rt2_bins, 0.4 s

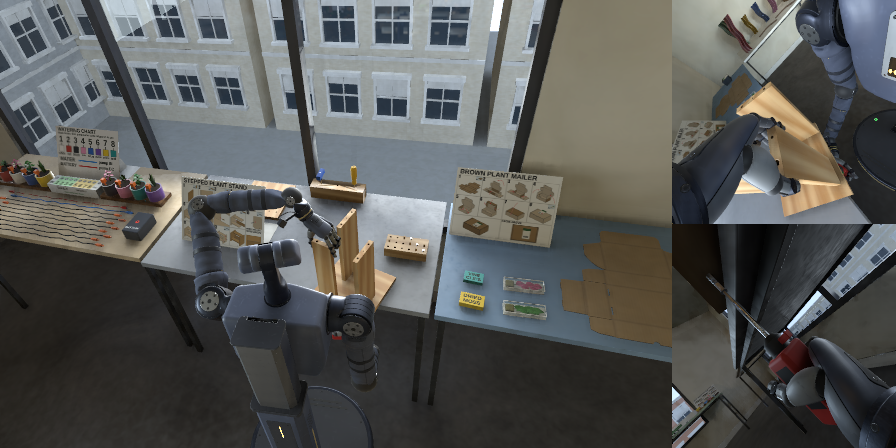R 343 -31 627, -14 99 7, 95 12 27, 0, tips 24 33 125, 21 47 113, 6 33 95, -8 32 95, -26 44 104. L 360 -61 1087, 1 0 -100, 30 95 0, 66, tips 11 -6 125, 23 -102 125, 4 -71 123, -13 -90 121, -28 -92 108. Base. Camera -723 -386 2225, 72 18 -67, 17 -98 -8

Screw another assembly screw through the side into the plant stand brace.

0 128 128 130 128 128 128 255 128 128 128 128 128 128 128 128 128 128 128 128 128 128 128 128 128 128 128 129 127 121 128 128 128 128 128 128 128 128 128 128 128 128 128 128 128 128 128 128
